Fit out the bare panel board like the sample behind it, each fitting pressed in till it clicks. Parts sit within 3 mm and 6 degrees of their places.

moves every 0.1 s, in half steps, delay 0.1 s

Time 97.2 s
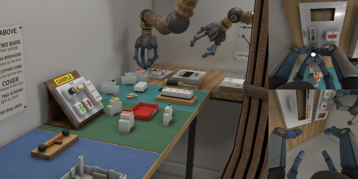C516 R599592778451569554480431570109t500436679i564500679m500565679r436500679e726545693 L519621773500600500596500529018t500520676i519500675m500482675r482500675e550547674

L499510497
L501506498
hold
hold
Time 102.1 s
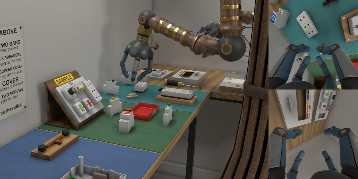C516 R599592778451569554480431570109t500436679i564500679m500565679r436500679e726545693 L500616673487599509599513494038t500529679i529500679m500472679r471500679e590565607

L494548473485502481500
L499532485491502489500
L500516494
L501506498
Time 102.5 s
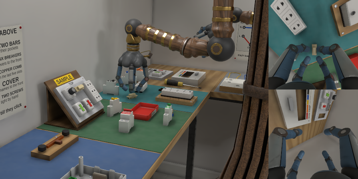C516 R599592778451569554480431570109t500436679i564500679m500565679r436500679e726545693 L499626667500600500600500491038t500529679i529500679m500472679r471500679e586565611

L503502499
hold
hold
hold
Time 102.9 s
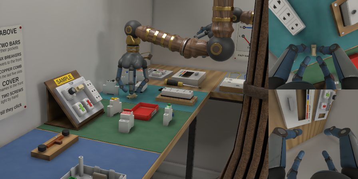C516 R599592778451569554480431570109t500436679i564500679m500565679r436500679e726545693 L499626667500600500600500491038t500529679i529500679m500472679r471500679e586565611

hold
hold
L502500501
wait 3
L501500496
L501504496
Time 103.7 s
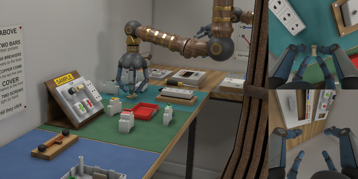C516 R599592778451569554480431570109t500436679i564500679m500565679r436500679e726545693 L499627667500600500600500491038t500529679i529500679m500472679r471500679e586565611

L504506495502498501500
L504508495
L502508494500500500500
L501510496
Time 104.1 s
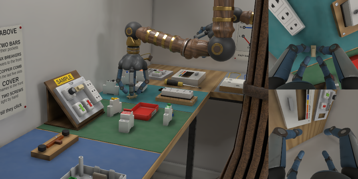C516 R599592778451569554480431570109t500436679i564500679m500565679r436500679e726545693 L500628666500600500600500492038t500529679i529500679m500472679r471500679e587565610

L501510498t500499500
L503510499t500496498i495500498m500505498r505500498
L503506499t500499500i500499500m501500500r500499500
L501502498t500496498i495500498m500505498r505500498
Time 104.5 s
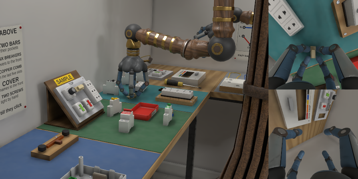C516 R599592778451569554480431570109t500436679i564500679m500565679r436500679e726545693 L500631666500600500600500492033t500527678i526500678m500474678r473500678e587565610

Lt500494497i491500496m500509496r509500496
Lt500498501i498500501m500502501r502500501
Lt500499502i500500502m500500502r500500502
Lt500504502i504500502m499496502r497499502
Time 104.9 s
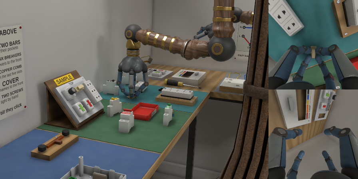C516 R599592778451569554480431570109t500436679i564500679m500565679r436500679e726545693 L499631666500600500600500492028t500524678i523500678m500477678r476500678e587565610

Lt500496498i494500497m500506497r506500497
Lt500499500i500500501m500500501r500500501
Lt500496500i498500501m500503501r503500501
Lt500502501i502500501m499498501r498499501
Lt500496498i494500497m500506497r507500497
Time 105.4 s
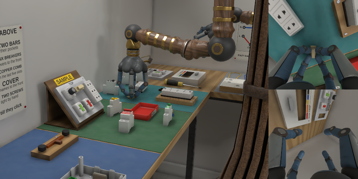C516 R599592778451569554480431570109t500436679i564500679m500565679r436500679e726545693 L499631666500600500600500492025t500522678i523500679m500478679r477500679e587565610

Lt500500501i499500500m500501500r501500500
Lt500496501i497500501m500499501r499500501
Lt500499500i499501500m499502499r502499499
Lt500496497i493501496m499508496r508499496
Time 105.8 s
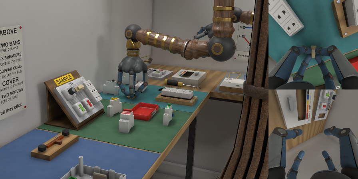C516 R599592778451569554480431570109t500436679i564500679m500565679r436500679e726545693 L500631666500600500600500492023t500521679i521499679m501478679r478500679e587565610

Lt500496496i492501494m499509495r509500495
Li492501495m499509495r509499495
hold
Lm498508496
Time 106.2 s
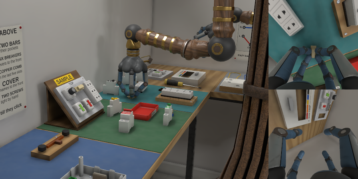C516 R599592778451569554480431570109t500436679i564500679m500565679r436500679e726545693 L499631666500600500600500492021t500520677i519497677m502480677r480503677e587565610

Lt500495498m497508496r508497496
hold
Li493503497r509497496
L503494499t500495497i492503496r509497495
L503478499m497509495
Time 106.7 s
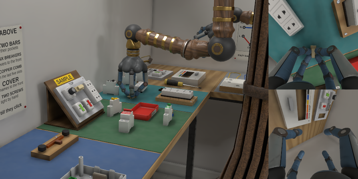C516 R599592778451569554480431570109t500436679i564500679m500565679r436500679e726545693 L500630666500600500600500492020t500520677i519497677m503480677r480503677e587565610

L503456503503500505500r510497495
L504432514506498513500t500494497i491503495
L512412535516496522500m497510495
L521398572529492534500i490503494m497511494r511497494
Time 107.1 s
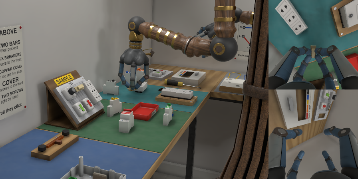C516 R599592778451569554480431570109t500436679i564500679m500565679r436500679e726545693 L500616671491599506599510494020t500520677i519497677m503480677r480503677e591565607

L532396605544490541500i490503495
L536400629557490539500
L536410644567490534500
L536430650569492526500
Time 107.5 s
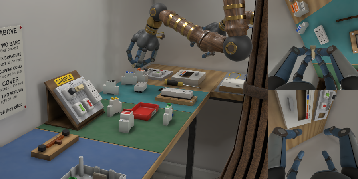C516 R599592778451569554480431570109t500436679i564500679m500565679r436500679e726545693 L506595699463584540593536511018t500519677i518495676m504482676r481504677e602562597

L536454650561496513500
L534476651542498493500
L529492646521498479500
L523504625500498473500
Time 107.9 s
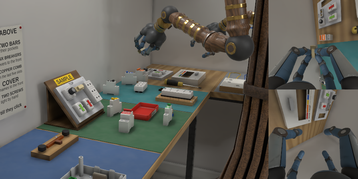C516 R599591778451569554480431570109t500436679i564500679m500565679r436500679e726545693 L514588732462569562592529525017t500519677i518495676m504482676r481505677e597564605

L518508607486498470500
L517510598480498471500
L517522591475496473500
L516534587472496474500
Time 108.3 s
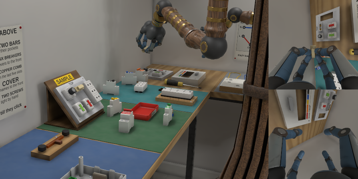C516 R599592778451569554480431570109t500436679i564500679m500565679r436500679e726546693 L518592754476583550596512525017t500519677i518495676m504482676r481505677e576565629

L519538586472496474500
L516542581471494478500
L514550574470494482500
L512554569470496482500
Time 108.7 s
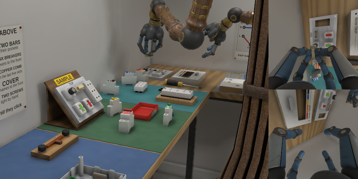C516 R599592778451569554480431570109t500436679i564500679m500565679r436500679e726545693 L522603772489595528596503528017t500519677i518495676m504482676r481505677e559558654

L512552562474496483500
L510550554477496486500
L509550545478496489500
L506542533483496493500
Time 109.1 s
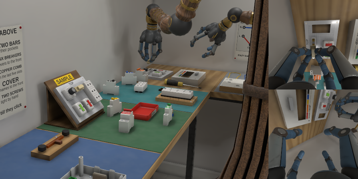C516 R599592778451569554480431570109t500436679i564500679m500565679r436500679e726545693 L525615784499600508595499532017t500519677i518495676m504482676r481505677e551546677

L506534521491498495500
L504522508497500497500
L500510500500500500500
hold
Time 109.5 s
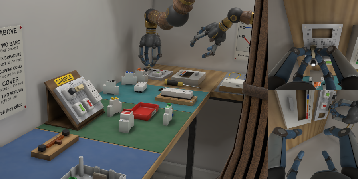C516 R599592778451569554480431570109t500436679i564500679m500565679r436500679e726545693 L526621787501600502594499533017t500519677i518495676m504482676r481505677e550540684

hold
hold
hold
hold
L501498498
